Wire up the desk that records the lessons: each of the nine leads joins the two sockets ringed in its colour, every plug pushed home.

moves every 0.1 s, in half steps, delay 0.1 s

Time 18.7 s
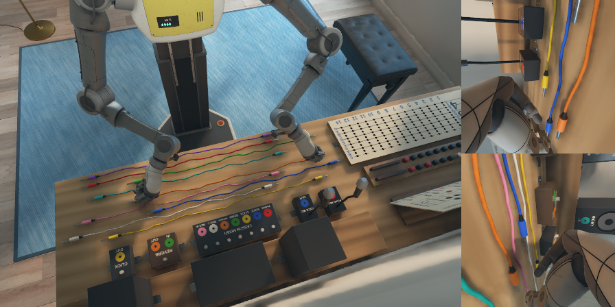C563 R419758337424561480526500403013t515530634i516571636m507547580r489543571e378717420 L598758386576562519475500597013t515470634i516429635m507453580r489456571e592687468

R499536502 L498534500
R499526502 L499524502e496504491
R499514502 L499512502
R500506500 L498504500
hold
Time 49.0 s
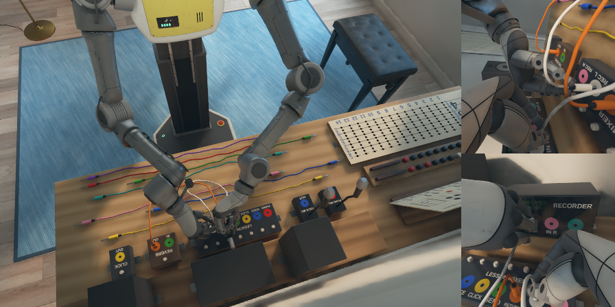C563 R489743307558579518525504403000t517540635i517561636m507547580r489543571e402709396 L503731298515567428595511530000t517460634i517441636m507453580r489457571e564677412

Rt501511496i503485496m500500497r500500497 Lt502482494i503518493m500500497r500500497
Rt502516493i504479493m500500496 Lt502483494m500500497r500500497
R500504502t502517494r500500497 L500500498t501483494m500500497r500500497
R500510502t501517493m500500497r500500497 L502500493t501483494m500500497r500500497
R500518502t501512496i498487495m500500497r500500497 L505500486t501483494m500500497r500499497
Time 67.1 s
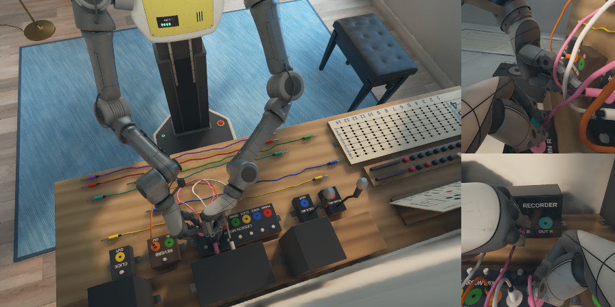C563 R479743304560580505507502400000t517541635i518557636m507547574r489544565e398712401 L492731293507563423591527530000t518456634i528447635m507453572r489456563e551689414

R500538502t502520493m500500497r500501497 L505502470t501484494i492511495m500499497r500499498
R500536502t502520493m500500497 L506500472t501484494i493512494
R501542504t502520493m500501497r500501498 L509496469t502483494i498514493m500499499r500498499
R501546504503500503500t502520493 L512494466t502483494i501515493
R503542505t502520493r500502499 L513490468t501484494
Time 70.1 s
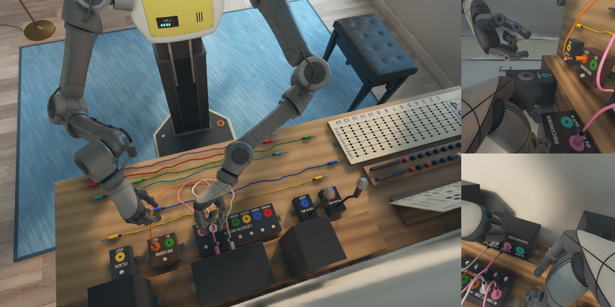C563 R446706310541591505532491406013t515530634i516572636m507547580r489544571e364698394 L491710297518563424595508529014t515471634i516428635m507453580r489457571e564665404

R406502562491480514500 L497500503502500489500
R412502569491480514500 L497500505502500489500
R436502559494486510500 L497528505501500487500
R468500537 L499562502501502487500
R491502514500498502500 L502574501502502491500
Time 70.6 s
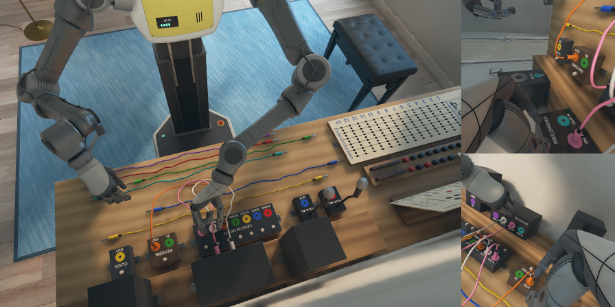C563 R423706325530595503548488413013t515530634i516572636m507547580r489544571e341692409 L490712297524562425596498529014t515471634i516428635m507453580r489457571e562661401

R501504504 L504560501
L503536503501500498500e487510497
Le494494493
L499502504
hold
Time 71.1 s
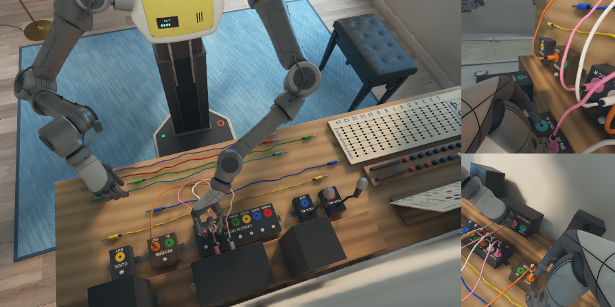C563 R421707326529596503549488414013t515530634i516572636m507547580r489544571e340691411 L490725297526561426596492528014t515471634i516428635m507453580r489457571e558667402

hold
L502500501
hold
R505500503 L502500501
L502500501
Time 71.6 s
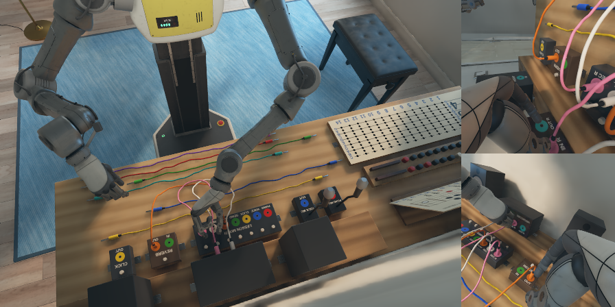C563 R421707326529596503549488414013t515530634i516572636m507547580r489544571e340691411 L490725297526562426596493528014t515471634i516428635m507453580r489457571e558667402

hold
hold
R502502501 L508496525498494500500
L516494550498486500500
R504500501 L537496575498478500500
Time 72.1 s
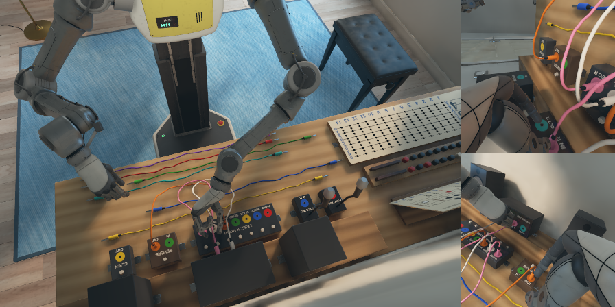C563 R422707326529596503549488414013t515530634i516572636m507547580r489544571e340691410 L490724298527561426595493529014t515471634i516428635m507453580r489457571e559668403

R504498501 L554496588498472500500e555518548
R506500501499500502500 L567500591498468500500e556520554
R506500501498502507500 L571502588498466500500e551522556
R506502501496506515500 L574504585498466500500e547522559
R509500502494506524500 L578502582498466500500e543518559
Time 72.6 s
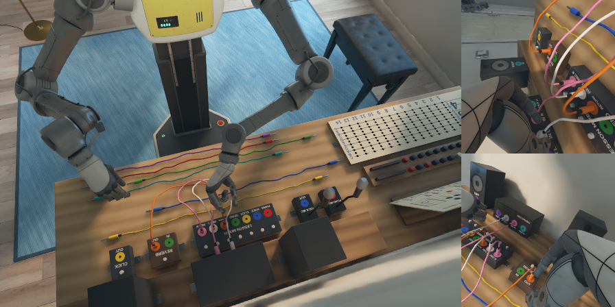C563 R423707326527596503549489413013t515530634i516572636m507547580r489544571e341692409 L505723320544561434585494552014t515471634i516428635m507453580r489457571e573674417

R511500503491508529500 L581504581500466500500e541514560
R511500503491508529500 L583504579500466500500e539512558
R511500502492508527500 L585504578498466500500e537510559
R511500502492508527500 L586504576498466499500e535506559
R511506502493508529500 L589506571498466499500e533502560
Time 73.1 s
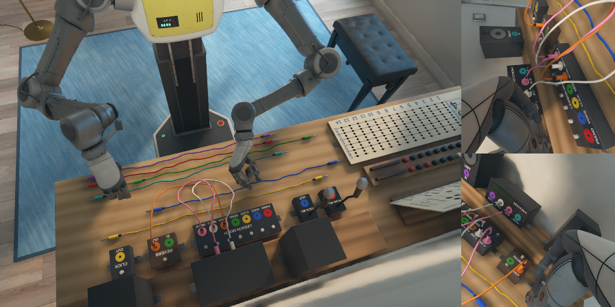C563 R424707325504600495545494411013t515530634i516572636m507547580r489544571e346691402 L526723341560561449567496574014t515471634i516428635m507453580r489457571e584679434

R511512502493508529500 L592510566500466500500e531500558
R511518502493506529500 L595516561500466500500e531498558
R509524502492506527500 L597518559500466500500e528496555
R509532504492508527500 L598522554498466499500e525494554
R509536504492508527500 L598526548498466499500e522492550
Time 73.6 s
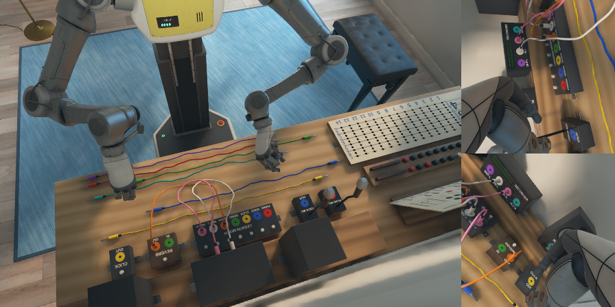C563 R425710325478597488539498408013t515530634i516572636m507547580r489544571e353692395 L551726359572561468542497591014t515471634i516428635m507453580r489457571e593679451

R507544504493508529500 L603530541498466500500e519490543
R507550504493508529500 L603532535500466500500
R507554504492508527500 L604534530500468500500
R509558502492508527500 L604538528498468500500
R507564502492506527500 L601542527498468499500e507496521
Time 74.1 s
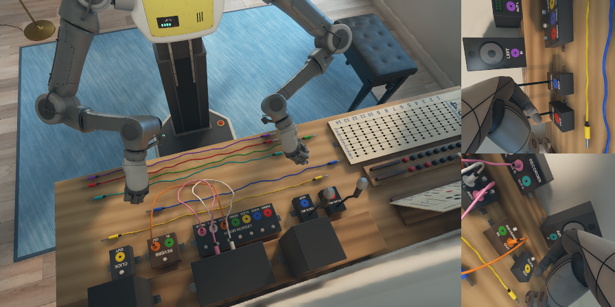C563 R426721326454587485532500405013t515530634i516572636m507547580r489544571e363696392 L578733370578561491513498599014t515471634i516428635m507453580r489457571e597678463

R507570502491506529500 L601544527498466499500e503496514
R507576502492508527500 L599548525498466500500e500500510
R507582502492508527500 L594552524498468500500e496508507
R505590503492506527500 L588556522500470500500e492516500
R503590503493506522500 L575558519500474500500e488518493
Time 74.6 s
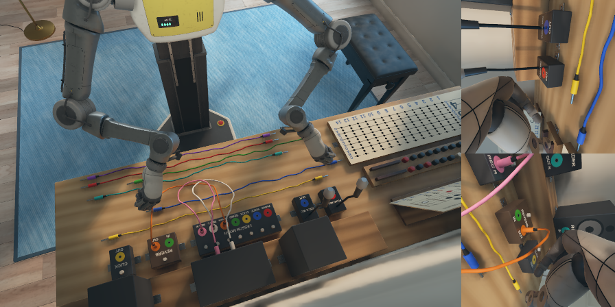C563 R428739326432572483525501403013t515530634i516572636m507547580r489544571e374701392 L605745377577562513483500599014t515471634i516428635m507453580r489457571e597679468

R501576504496504515500 L544548512498482500500
R499554502498502509500 L514534505498490500500
R499528502 L498518500
hold
R498502500 L496500501
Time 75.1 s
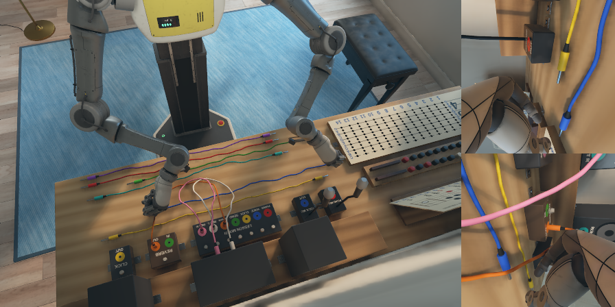C563 R428755326423561483522501402013t515530634i516572636m507547580r489544571e383705394 L616756380574562524468500595014t515471634i516428635m507453580r489457571e594683466

R498502500
hold
hold
R496502501 L496500501
R494502501
L496500501
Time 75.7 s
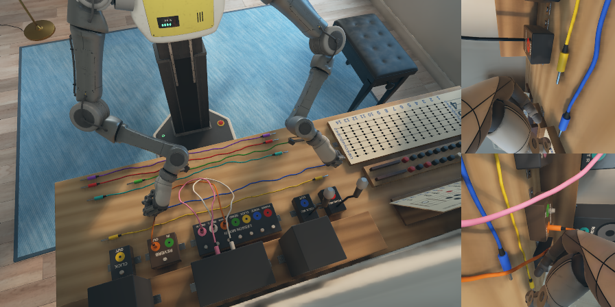C563 R428755326423562483522501403013t515530634i516572636m507547580r489544571e383705394 L615756380574562524469500595014t515471634i516428635m507453580r489457571e594684466

hold
hold
hold
R496522501498500500500 L498512500500502498500
R498542500 L500522500501504498500
R515548504 L500530500
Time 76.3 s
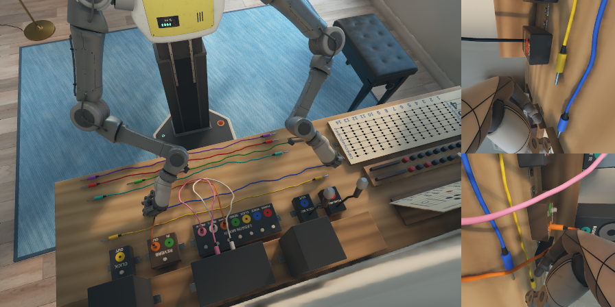C563 R427758326423561483522500402013t515530634i516572636m507547580r489544571e383706394 L615758380575562524470501595014t515471634i516428635m507453580r489457571e594684466

R532538507 L501530498
R541524509i500500499 L500530498500502500500
R535512510e532500494 L500524502
R523510509i500499499 L497520503
R512514505 L496516501
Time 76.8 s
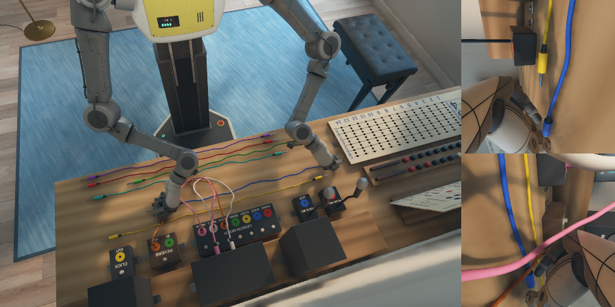C563 R436765327423561482522500402013t515530634i516571635m507547580r489544571e392708396 L616765380576561523471500596014t515471634i516428635m507453580r489457571e591687465

R502512501 L498510500
R498506500
Rt500501500i500501501
Rt501507499i501496500m500500499r500500499 Lt500499500i500501500
Rt501512497i502490498m500500496r500500497 Lt501496500i501504500
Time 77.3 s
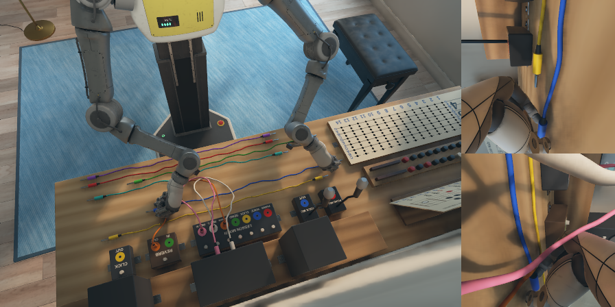C563 R437766328423561482522500402012t515530634i516570635m507547580r489544571e394708396 L616766380576561523471500596013t515471634i516428635m507453580r489457571e590689464

Rt501514496i502487496
Rt501511497i502488496m500500497r500500497 Lt501496500i501505500
Rt500507498m500500497r500500497 Lt500497500i500506500
Rt500507498i501492498m500500497r500500497 Lt501497501i501506500
Rt500508498m500500497r500500497 Li501507500
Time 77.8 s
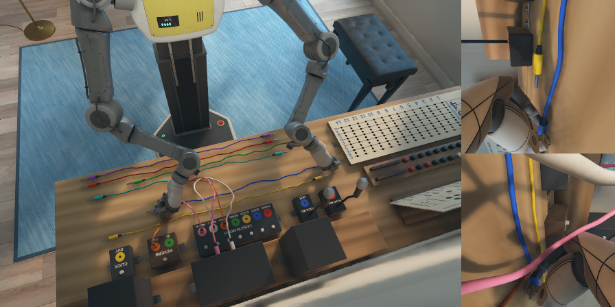C563 R437766328423561482522500402001t517539632i517565634m507547575r489544566e394708396 L616766380576561523471500596007t516466634i516432636m507453580r489457571e590689464

Rt500508498i501491498m500500497r500501497 Lt501496500i501508499
Rt500508498m500500497r500501497 Lt501494499i501508499
Rt500509498i501490497m500500497r500501497 Lt501494499i501508499
Rt501509498m500500497r500501498 Li501506498
Rt501510497i502489496m500501497 Lt501490497i502511496m500500497r500500498
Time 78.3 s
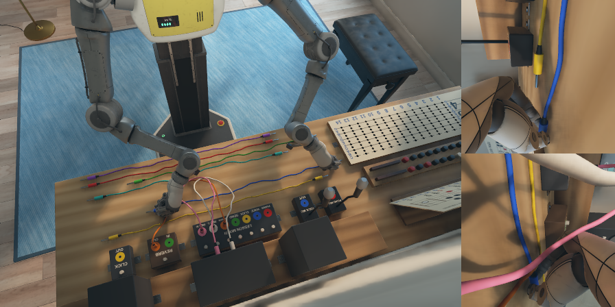C563 R437766328423561482522500403000t517539633i517565634m507547570r489545562e394708396 L616766380576561523471500596002t516463635i517437637m507453580r489457571e590689464

Rt501510497i502489497r500502499 Lt501485495i503516494r500500497
Rt501510497 Lt501485495i503516494m500500496r500500497
Rt501510497 Lt501485495i503517494m500500497r500500497
Rt501510497i502488496 Lt501485495m500500497r500500497
Rt501511497 Lt501485495m500500497r500500497
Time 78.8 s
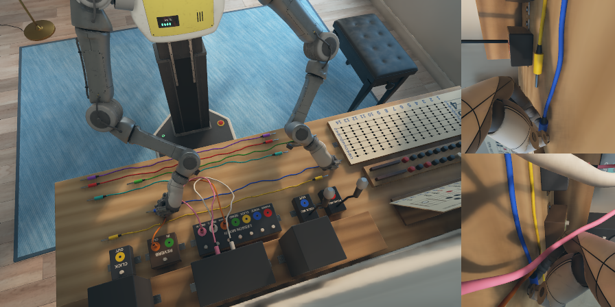C563 R437766328423561482522500403001t517539633i517564635m507548568r489547560e394708396 L616766380576561523471500596001t516462634i517437636m507453576r489457567e590689464

Rt501511497 Lt501485495m500500497r500499497
Rt501511496 Lt501485495m500500497r500499497
R497500503t501513495i502486495 L497500503t501483494i503519493m500500497r500499497
R496482507t501515495i502484495 L495480512t502481493i504520492m500500497
R496458517t501512496i502486495 L489456523t502481493i504521492m500500497r500499498e528470520
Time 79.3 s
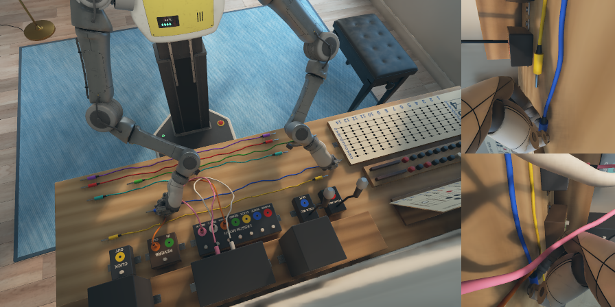C563 R437766328423561482522500402000t517540633i517564635m507548568r489547560e394708396 L616766380576561523471500596000t516462634i517438636m507453571r489455562e590688465

R492434535t500507498i501492497 L482432544t501487496i502515495m500499497e538456538
R488424552t500506498i501492498 L473424566t501485495i501517493r500499499e540452554
R483434566t500509497i501490497 L467434586t502483494i502519492r500499499e536456565
R481454573t501511497i502488497e470514530 L466450597t502481493i504521492e527462570
R478476577t501512496i502486495e477528559 L466474605t502480493e519468569
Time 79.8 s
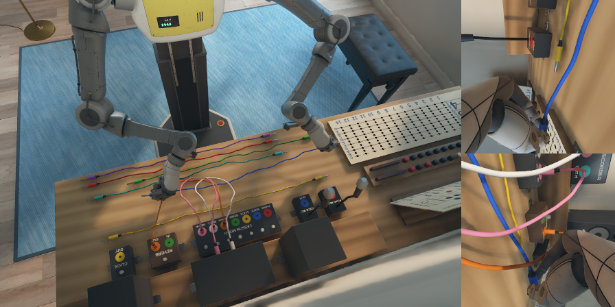C563 R435749340424562482523500403001t517539633i517564635m507548567r489547560e385708398 L610749396576562522472500596001t516462634i518438636m507452568r489454560e598679477

R482486578500500498500t501514495i503484494e486536579 L466488605500498500500t502481493
R506472575501502487500t501516494i503482493e509542588 L459484586495496512500t502481493
R535446566503504477500t501516495e542544589 L455470558487494524500t502481493
R559434549505504470500t501516495e576542582 L457468519485494530500
R572432534507502468500t501516495e598534573 L464474486483492533500
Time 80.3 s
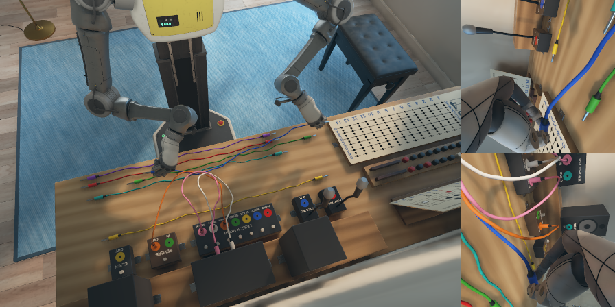C563 R438739358432571484522498402000t517540634i517564635m507548567r489547560e384718418 L599743416567571519469503595001t517462634i521438636m507452568r489454560e602670494

R580434526506502466500t501516494i503483494e602520545 L469482464482492535500t503484495i500518493
R584438525504504464500t501516494e593506517 L472486453482494535500t503489497i499512495
R585442520504504464500t501516494 L473486449481494533500t503491497i498511496
R588446514504502464500t501516494 L471482447479494534500t503489497
R591454503506502464500t501516494e579486477 L467476448480494536500t503490497i500510497
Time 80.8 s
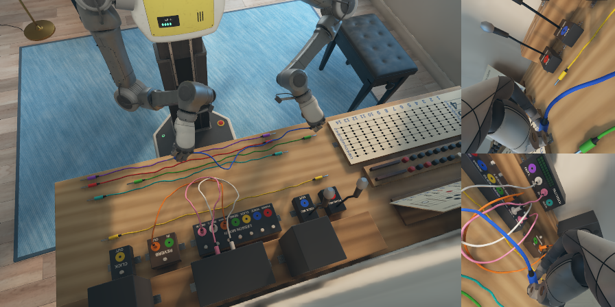C563 R461723365458590489518497402000t517540634i517564635m507548567r489547560e408722429 L591739405541591510462507592002t516463635i517438636m507452568r489454560e604667495

R593460492506502464500t501516494e559478445 L464472447480494536500t504489497i502511497
R593468477506502464500t501516494e539470423 L462470445479494534500t504487496i502513495
R593476467506502464500t501516494e530468421 L460470446481494533500t504489497i502511496
R591486459504502464500t501516494e526470430 L461472448481494533500t503490498i501510497
R590494454503502462500t501516494e526474446 L462478447480492536500t503490497
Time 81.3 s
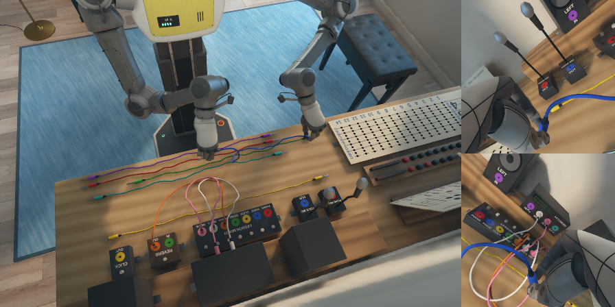C563 R487715360488599495515496401000t517540634i517564635m507548567r489547560e421717416 L580732390510599495454509588001t516462635i517438636m507452568r489454560e604667492

R588500448505502462500t501516494e521472450 L473486432480492536500t504489497i502511497
R585500442505502462500t501516494e507466437 L486494415479494534500t504489497
R579502434505502460500t501516494e491460422 L495500402479494534500t503488496i502513495
R571504427505502460500t501516494e480456418 L499502395479494534500t504486495i502515494
R562504423505502460500t501516494e474452418 L507502393479494534500t504484495i503517494
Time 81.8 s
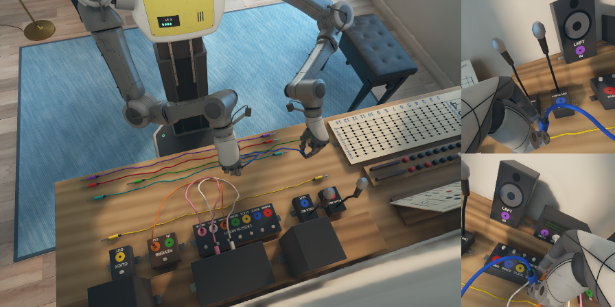C563 R512714345521598499512497401000t517540634i517564635m507548567r489547560e425709400 L574729368479595477445508583001t516462635i517438636m507452568r489454560e601674485

R551508422503502462500t501516494e470450421 L514504396479494534500t504482494i503518494
R538522419503504462500t502516494e462454429 L522508398479492534500t504480493i503520492
R525542418505504460500t502516494e458462446 L528512405481492531500i503520492
R511568427505502462500t502516494e467490483 L526518422485494522500
R501584446504502466500t502516494e483516516 L517520444491496513500
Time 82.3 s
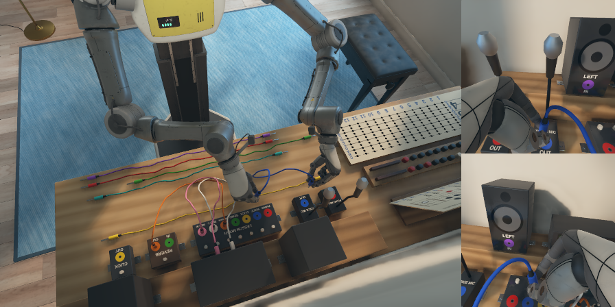C563 R525720324551586503508498400000t517540634i517564635m507548567r489547560e417697382 L579731340454580461439504579001t516462634i517438636m507452568r489454560e596682470

R496578474501502477500t502516494e496524526 L508520473
R494556493t502516494 L503514495
R494530501t502516494 L501508504t504483495i503516494
Rt502516494 Lt504489497i502511496
Rt502516494 Lt503490497i501509497
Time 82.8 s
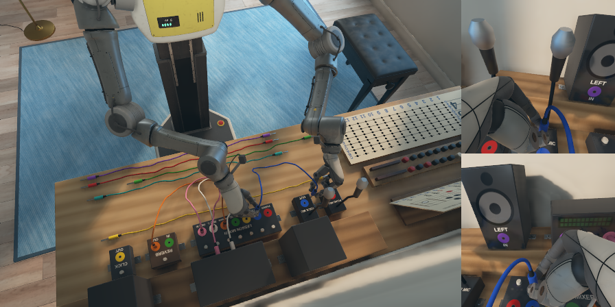C563 R526733319562579503508498400000t517540634i517564635m507548567r489547560e415701387 L580734335452577458438504578001t516463635i517438636m507452568r489454560e593684464

Rt502516494 Lt504490497
Rt502516494 Lt504490497
Rt502516494 Lt504490497
Rt502516494 Lt504490497
Rt502516494 L497498503t504490497
Rt502516494 Lt504490497
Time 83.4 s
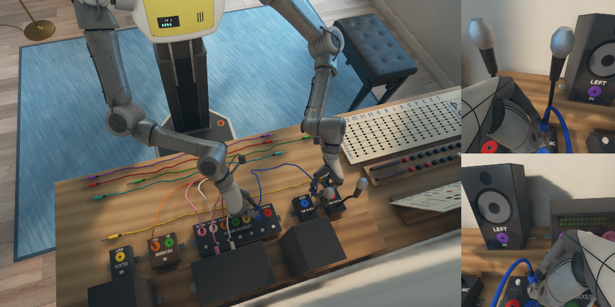C563 R526734319562579503508498400000t517540634i517564635m507548567r489547560e415701387 L580734335452577458438504578002t516463635i517438636m507452568r489454560e593685464

Rt502516494 Lt504490497
Rt502516494 Lt504490497
Rt502516494 Lt504490497
R500510502501500498500t502516494 L496510499t504490497
R505526503503500495500t502516494 L493526496502500500500t504490497
R509542504502500493500t502516494 L488540493t504490497
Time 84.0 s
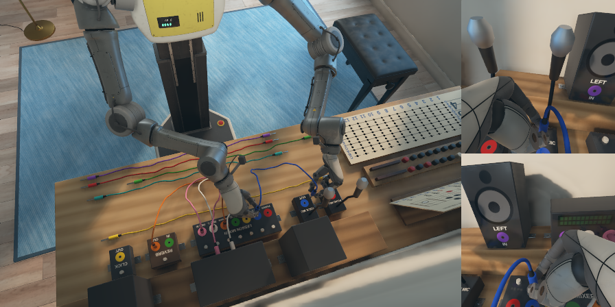C563 R526735319562578504508499400000t517540634i517564635m507548567r489547560e415702387 L580735335452577458438504578002t516463634i517438636m507452568r489454560e592685464

R511550503502500493500t502516494 L487546491502500500500t504490497
R509546504502500493500t502516494 L490544494t504490497
R502532501t502516494 L495532497t504489497i502510497
R498522500t502516494 L496522501t504490497
R499518502t502516494 L497518503t504490497
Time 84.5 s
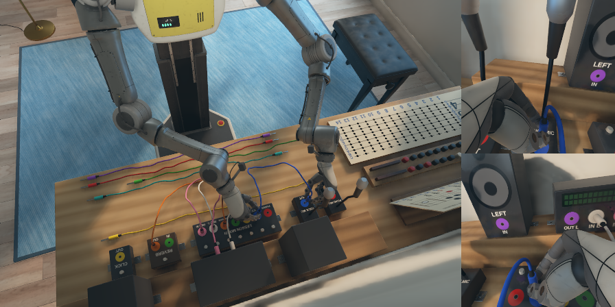C563 R529745320566575505508500400000t517540634i517564635m507548567r489547560e419704392 L578745333452578460438503579002t516463634i517438636m507452568r489454560e588690460

R498514500t502516494 L497514503t504490498i501510497
R498506500t502516494 Lt504490498
Rt502516494 Lt504490498
Rt502516494 Lt504490497
Rt502516494 Lt504490497
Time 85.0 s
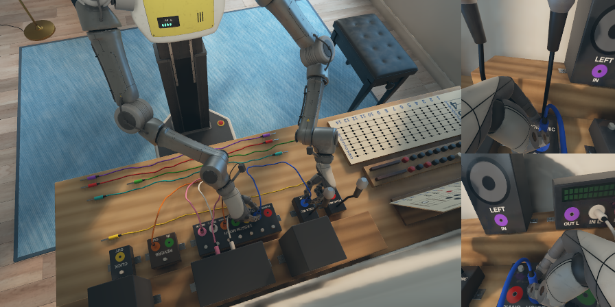C563 R529748320566575505508500400000t517540634i517564635m507548567r489547560e420705393 L578748333452578460438503579002t516463635i517438636m507452568r489454560e586691460

R498504500t502516494 L498504500t504490497
R498512500t502515495e502496493 L498512500t504491497r500500501
R499516502t502515495i503483494e505496495 L498516500t504491497
R496516501t502515495e506496499 L499516502t504491498m500500501
R496518501t501515495i502484494e508498500 L499518502t504489497i502512496
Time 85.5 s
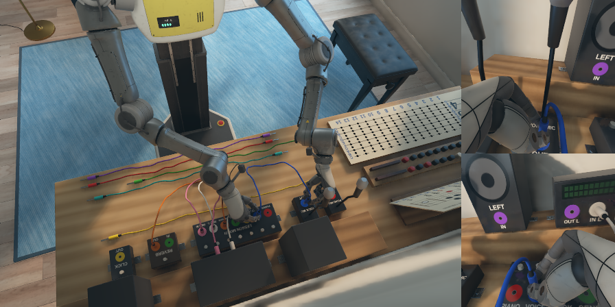C563 R529749320566575505508500400000t517540634i518564635m507548567r489547560e421705392 L578749333452578459438503579001t516462634i517438636m507452568r489454561e586692460

R498520500e508500500 L499520502t504488496i502513495
Re506498499 Lt504486496i502515495m500500499
R498506500 L498504500t505484495i503516494r500500499
R499504502t501508498i501492498 Lt502492498i501508498m500500499
R499504502t500501500i500500501 Lt500501500i500501500m500500501r500500501
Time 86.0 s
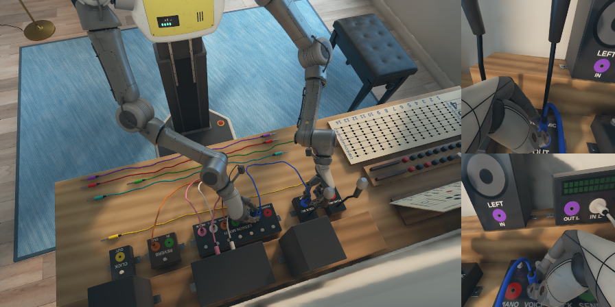C563 R529751320566575505508500400000t517540634i517564635m507548567r489547560e422705393 L578751333452578459438503579001t516462634i517438636m507452568r489454560e585693459

Rt500499500i500501500 Li500499500r500500501
Lt500501500
Rt500499500i500500499 Lt500501500i500499500
Rt500499500i500501500 Li500499500
Rt500498500i500502500 Lt499505499i499495499
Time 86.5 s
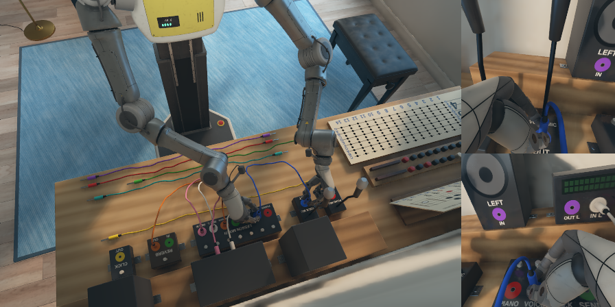C563 R529751320566575505508500400003t516538634i517566635m507548567r489547560e422705393 L578752333452578460438503579004t516465635i517436636m507452569r489454561e585693459

Lt499504500i499495499m500502504r500502505
Lm500501504r500503507
Rt500498500m500500502r500498504 Lt500499500i500499500m499501508r500502507
R498492500t500498500m500499508r500499505 L496490501r500501505
R500474500t500498500m500499506r500499506 L496472501m500500505r500500503
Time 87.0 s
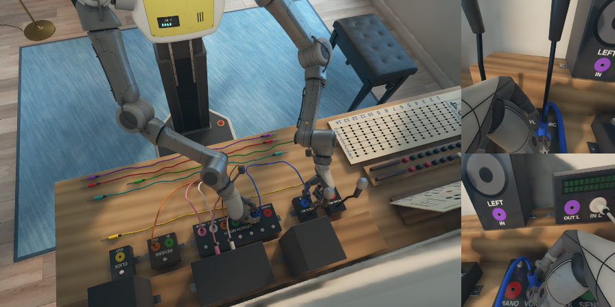C563 R529751320566575505508500400007t516535634i517568635m507548569r489546562e421705393 L578751333452578460438503579009t516468634i516431636m507453575r489457568e585693459

R500462500m500499508r500499506 L497462503r500500502
R500462500t500499500m500500506 L497462503m500500502
R498474500r500498504 L496472501m500500502
R498488500
Rm500500501
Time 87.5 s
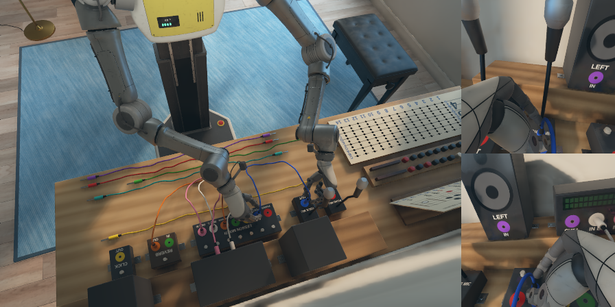C563 R529743320566575505508500400008t516533634i517568635m507547579r489544570e420704391 L578743333452578459438503578008t516467634i517431636m507454580r489457571e588690461

L499500502
Rt501503500i500497500 Lt500497500i500504500
Rt501504500i500495500 Lt500496500i500505500
Lt501496500i501505500
Rt500504500i500495500 Lt501496500i501505500
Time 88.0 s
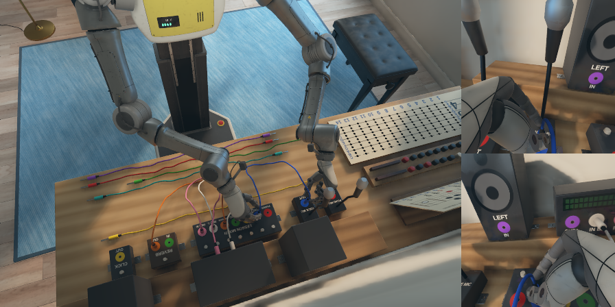C563 R529743320566575505508500400003t516536634i517565636m507547580r489543571e420704391 L578743333452578460438503579003t516464634i517435636m507453580r489457571e588690461

Ri500495500 Lt501496500i501505500
Rt501503500i501495500 Li500505500
Rt501503500i501494500 Lt500496500i500506500
Rt500504500i500499499 Lt499500500i500502499
Rt500504499i501494498 Lt501492498i502509497m500500499r500500499
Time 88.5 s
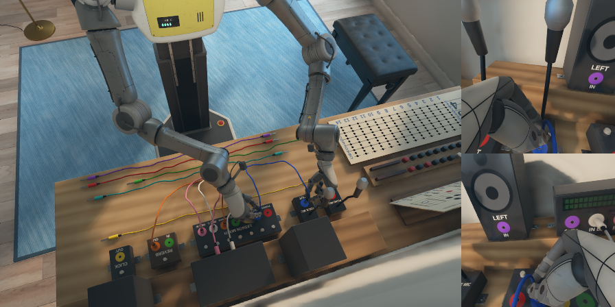C563 R529743319566575505508500400000t517540634i518560637m507547580r489543571e420704391 L578743333452578459438503579000t517460635i517441637m507453580r489457571e588690461

Rt501511496i502487495m500500498r500501498 Lt502485495i503516494m500500497r500500497
Rt502517494i504480493m500500496r500500497 Lt502481493i503520492m500500496
Rt502518494i504480493r500500497 Lt502482493r500500497
R499504502t502517494i502480492m500500497r500500497 L496504501t502482493m500500497r500500497
R498512500t501514495i495485494m500500497r500500497 L496512501t502482494m500500497r500500497
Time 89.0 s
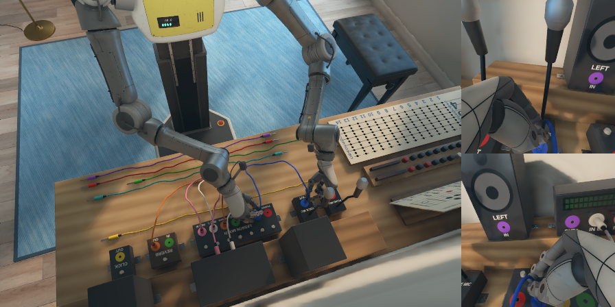C563 R529743320566575505508500400000t517542634i527555636m507547576r489543568e420704391 L578743333452578460438503579000t517459634i517442636m507453576r489457567e588690461

R496518501t501513495i492488494m500500497r500500497 L496518501t502482494m500500497r500500497
R496526501t502516494i497484493m500500497r500501497e506498499 L499526502t502482494m500500497r500499497
R494538499t501516494i503483493m500500497r500501497e504500499 L498534500t502482494m500500497r500499497
R491542498t501514495m500500497r500501497 L496540501t502482493m500500497r500499497
R489540497t501512495m500500497r500501497 L496544501t502482493m500500497r500499498
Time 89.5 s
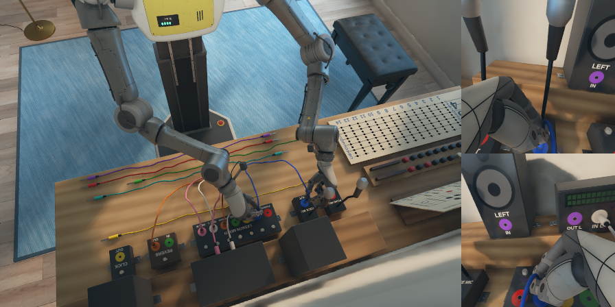C563 R531745320567574505508499400000t518546633i520554635m507547571r489544563e421703391 L578745333452577459438503579000t517459634i518442636m507453571r489456562e587691460

R487542497t501512496m500501497 L496538501t502482493m500499498
R485548497t500511496r500501499 L497540503t502482494m500499498r500498499
R485554497t500511496m500501499r500501499 L497544503t502483494m500499499
R483552496t500511496 L496540501t501483494m500499499
Rt501512496 Lt501487496i502516494
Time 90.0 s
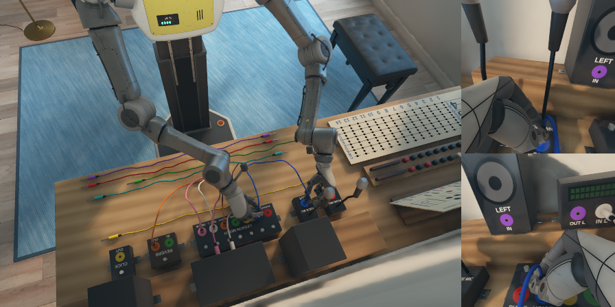C563 R532749320567574505509499400000t518546633i519557636m507548568r489546560e424703392 L578748333451577458438504579000t517458634i518441636m507452568r489453560e585692459

Rt501512495 L494540501t501492498i501510497m500500501r500501501
Rt501512495 Lt500493498i501509497m500501503r500501503
R480530495t501512495 Lt501493498m500501504r500502504
Rt501512495
Rt501512495 Lt501492498m500500503r500501502
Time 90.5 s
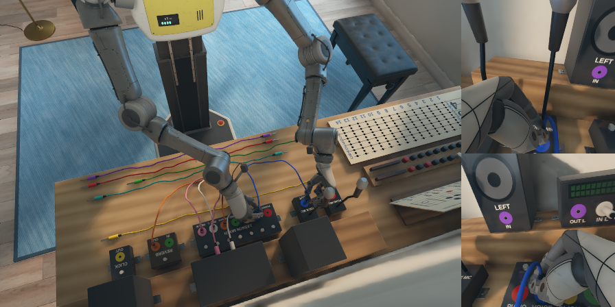C563 R532749320567574505509499400000t518546633i519557636m507548568r489546560e424704392 L578748333451577458438504579000t517459634i518441636m507452571r489455564e585692459

R478520495t500506498i501490497 L494530501t500496499i500505499m500500501r500499500
R478504495t500500501i500499500 L494514501t500500501i500501500m500500499r500499499
R480494495t500499500i500500499 L494502501t500501500i500499500m500500498e511488503
R481488496i500499499 L492498502
R484486500t500502498i500500499 L492494502501500498500t500501500i500499500
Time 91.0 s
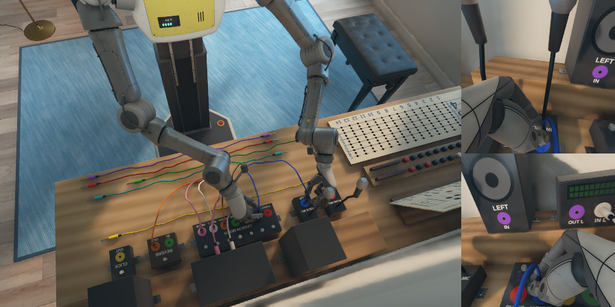C563 R531748320566575506508500400000t517541635i519560637m507548568r489546560e423704392 L578748333452578459438502579000t517461634i518441636m507452571r489455564e586691460

R486488501t501504498 L493492504t500501500i500499500
R485480499t501501498i500502499m500500501r500500501 L499482506t499504499i499495499
R477462497t499495499i498505498m500501504r500498505 L509466512t499508500i499489499m500500502r500501503
R469438508498500507500t499490499i498509497m500499504r500499506e460484471 L511440526502502493500t499509500i499488499r500501505
R465420527495498522500t498490501i498508499m500499508r500499506e457476459 L505420544510504481500t499505501i499493500m500503505r500501505
